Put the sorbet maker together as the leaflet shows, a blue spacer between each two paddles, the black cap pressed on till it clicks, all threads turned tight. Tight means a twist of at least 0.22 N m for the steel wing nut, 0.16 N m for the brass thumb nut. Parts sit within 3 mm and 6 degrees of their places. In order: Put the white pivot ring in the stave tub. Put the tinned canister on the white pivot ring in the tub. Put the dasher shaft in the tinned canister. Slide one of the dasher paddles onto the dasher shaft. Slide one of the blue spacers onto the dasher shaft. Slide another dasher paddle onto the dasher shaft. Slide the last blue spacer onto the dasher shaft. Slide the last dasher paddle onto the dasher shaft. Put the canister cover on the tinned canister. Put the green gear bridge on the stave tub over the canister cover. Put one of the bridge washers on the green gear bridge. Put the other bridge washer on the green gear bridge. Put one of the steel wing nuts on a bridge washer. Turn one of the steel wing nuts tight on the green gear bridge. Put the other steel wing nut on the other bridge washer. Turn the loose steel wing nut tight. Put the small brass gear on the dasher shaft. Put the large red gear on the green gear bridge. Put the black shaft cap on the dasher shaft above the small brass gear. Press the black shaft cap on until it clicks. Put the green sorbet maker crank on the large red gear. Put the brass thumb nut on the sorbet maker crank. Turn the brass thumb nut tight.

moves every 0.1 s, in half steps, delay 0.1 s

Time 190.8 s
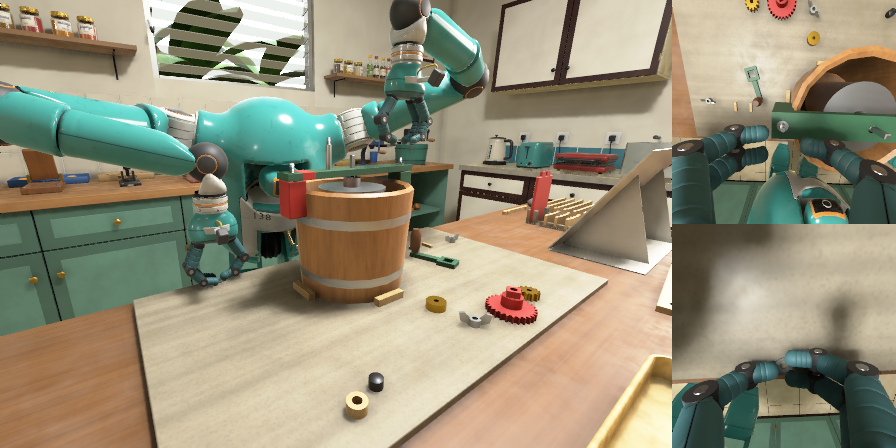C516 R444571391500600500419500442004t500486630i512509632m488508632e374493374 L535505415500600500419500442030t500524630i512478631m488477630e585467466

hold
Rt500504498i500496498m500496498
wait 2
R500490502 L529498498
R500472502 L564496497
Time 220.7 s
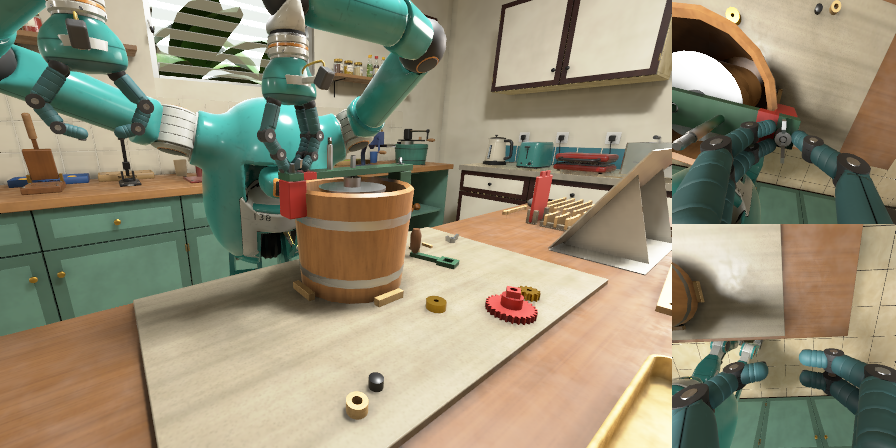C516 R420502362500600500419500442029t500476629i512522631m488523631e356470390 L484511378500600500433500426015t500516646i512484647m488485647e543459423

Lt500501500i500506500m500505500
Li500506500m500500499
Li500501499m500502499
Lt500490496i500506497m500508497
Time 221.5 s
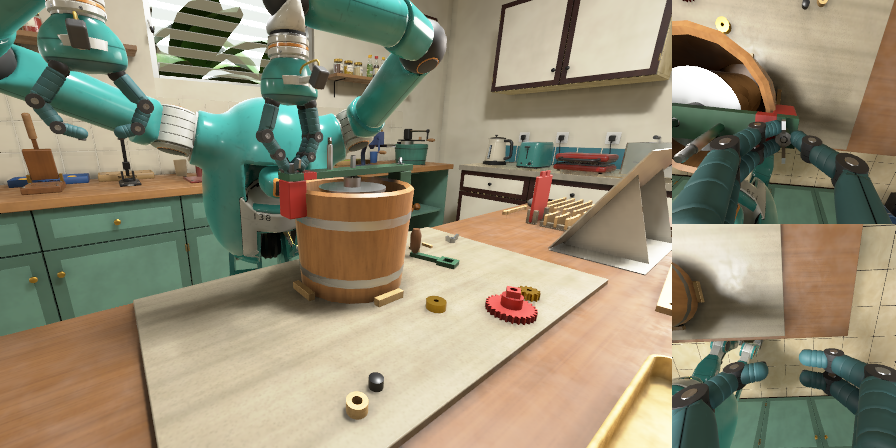C516 R420502362500600500419500442029t500476629i512522631m488523631e356470390 L484511378500600500417500444008t500515645i512491647m488489647e543459423

L500500500498616502500
L500500500498618502500t500483492i500512494m500513494e504520491
L502500500498618500500
L500500500498616500500t500482491i500513494
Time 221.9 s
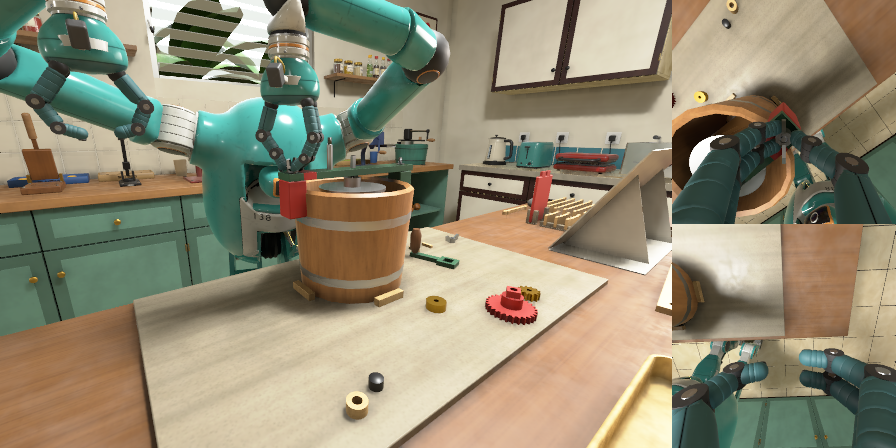C516 R420502362500600500419500442029t500476629i512522631m488523631e356470390 L484511378500600500404500527007t500515645i512491646m488490646e544464421

L500500498500616500500t500481491i500514494m500514494
L500500498500616500500t500482492i500514494m500512495
L500500498498610500500t500481491i500516493m500512495e501516494
L500500498498570500500t500479490i500519491m500512495
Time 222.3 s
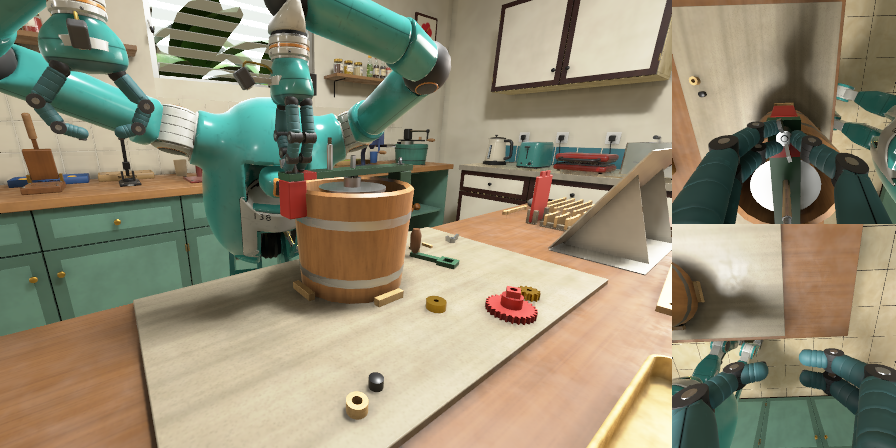C516 R420502362500600500419500442029t500476629i512522631m488523631e356470390 L484511378500600500457500590007t500515645i512489647m488492646e545469418

L498500500500526500500t500477488i500522489
Li500523489m500509496
hold
L498500500500504500500
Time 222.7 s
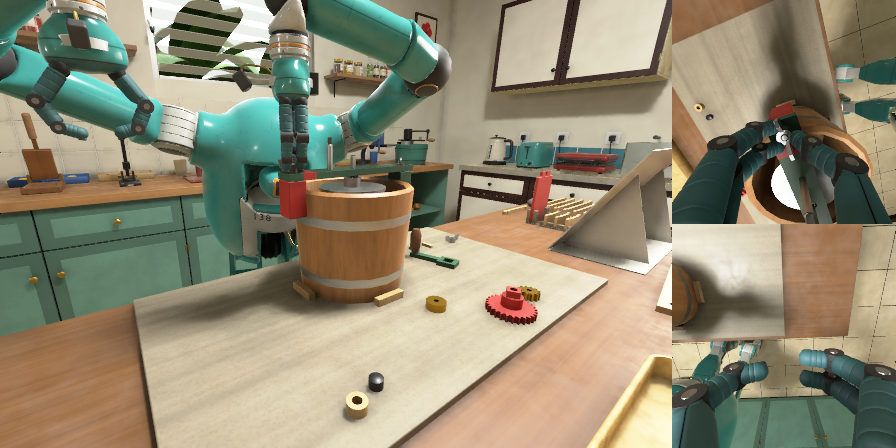C516 R420502362500600500419500442029t500476629i512522631m488523631e356470390 L485511378500600500477500597007t500515645i512488647m488494645e545470418

L498500498500518500500
L498500498500532500500
L498500500500524500500
L498500500500510500500
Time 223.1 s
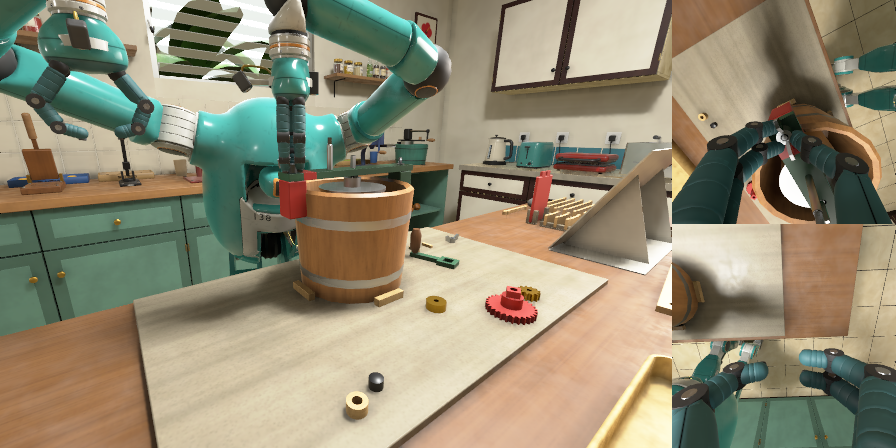C516 R420502362500600500419500442029t500476629i512522631m488523631e356470390 L485511378500600500491500600007t500515645i512488647m488494645e545471418

hold
hold
L498500500500518500500
L498500500500534500500
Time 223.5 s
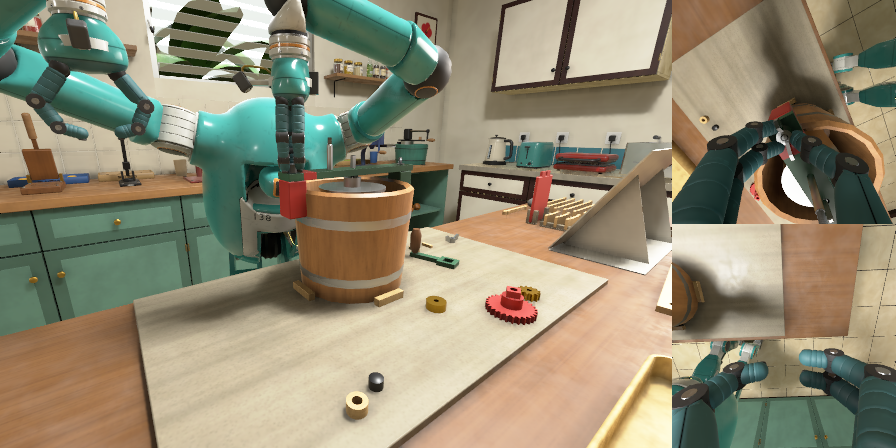C516 R420502362500600500419500442029t500476629i512522631m488523631e356470390 L485511378500600500493500600007t500515645i512488647m488494645e545471418

L498500500500526500500
Li500525488m500508496
hold
hold
L496500499500522500500i500525488m500507497e498492502
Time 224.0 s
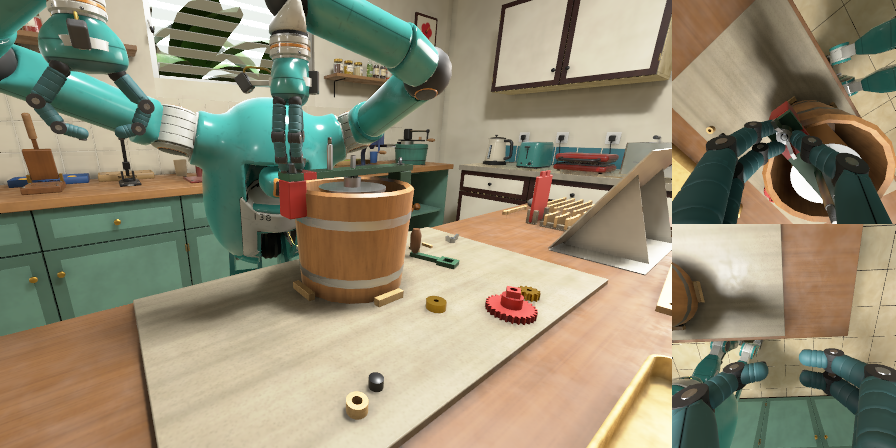C516 R420502362500600500419500442029t500476629i512522631m488523631e356470390 L485511378500600500507500600007t500515645i512487647m488495645e545472417

L496500499500536500500e498478508
L496500499500528500500m500505498
Li500527487
Lt500477488m500502499
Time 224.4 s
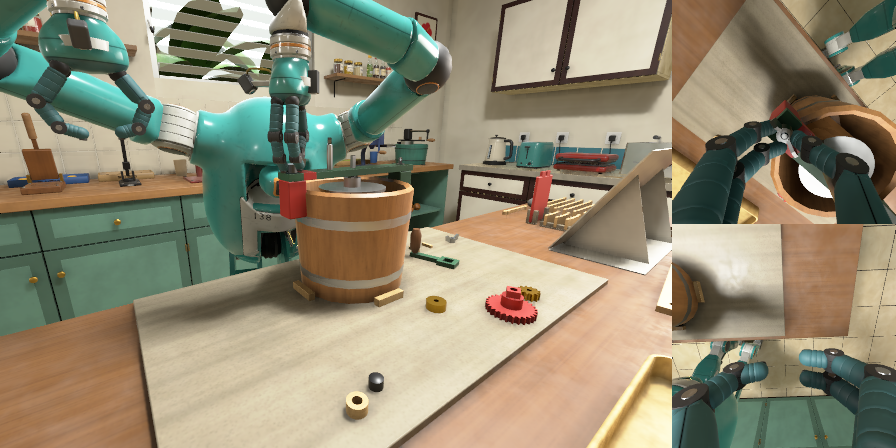C516 R420502362500600500419500442029t500476629i512522631m488523631e356470390 L485511378500600500522500598007t500515645i512486647m488497644e545469419

hold
L494500501502504500500
L494500501500520500500
L494500501500532500500
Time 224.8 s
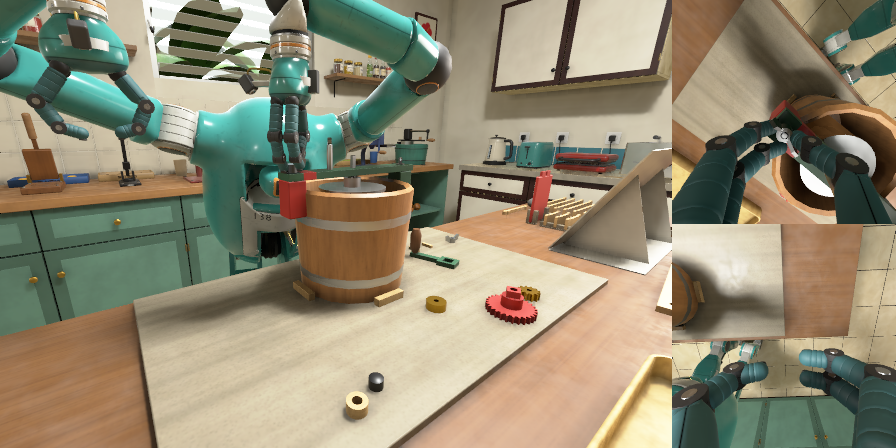C516 R420502362500600500419500442029t500476629i512522631m488523631e356470390 L485511378500600500524500597007t500515645i512486647m488497644e545469418

L494500501500526500500
Li500525488m500500501
hold
Li500527487
